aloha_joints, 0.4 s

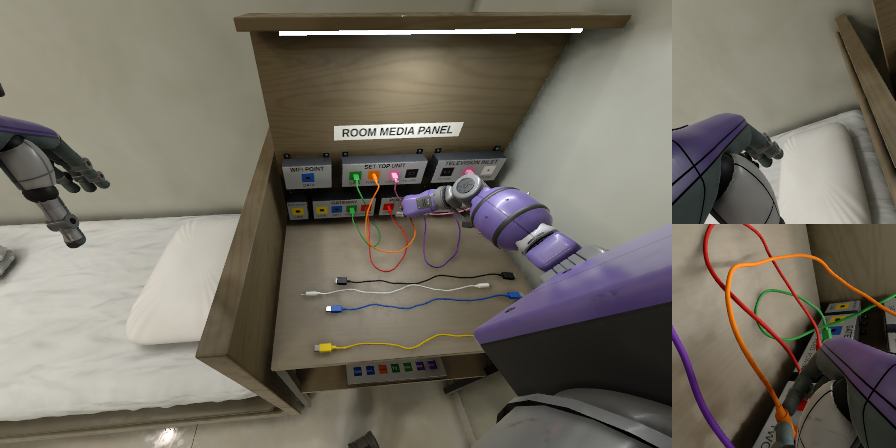R joints 29 55 -6 69 94 -50 -116, 516 -496 868, 59 -30 -75, 34 93 -11, 1, tips 17 34 107, 18 57 109, 7 45 63, -10 43 55. L joints 98 45 -50 122 63 -107 61, 468 152 1187, 0 0 -100, -100 0 0, 96, tips 15 12 123, 21 -106 124, 4 -106 125, -13 -107 122. Torso joints 484. Base. Head -27 46. Camera 130 -36 1376, 62 -31 -72, -45 -89 0
[1.709, 0.786, -0.868, 2.122, 1.099, -1.874, 1.057, 1.00, 0.015, 0.012, 0.123, 0.021, -0.106, 0.124, 0.004, -0.106, 0.125, -0.013, -0.107, 0.122, 0.511, 0.962, -0.097, 1.213, 1.640, -0.864, -2.032, 0.02, 0.017, 0.034, 0.107, 0.018, 0.057, 0.109, 0.007, 0.045, 0.063, -0.010, 0.043, 0.055, 0.484, 0.000, 0.000, 0.000, -0.467, 0.799]

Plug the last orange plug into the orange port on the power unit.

[1.708, 0.786, -0.868, 2.122, 1.099, -1.874, 1.057, 1.00, 0.015, 0.012, 0.123, 0.021, -0.106, 0.124, 0.004, -0.106, 0.125, -0.013, -0.107, 0.122, 0.531, 0.955, -0.106, 1.195, 1.636, -0.871, -2.038, 0.00, 0.018, 0.040, 0.104, 0.019, 0.051, 0.106, 0.007, 0.045, 0.063, -0.010, 0.042, 0.056, 0.484, 0.000, 0.000, 0.000, -0.467, 0.799]
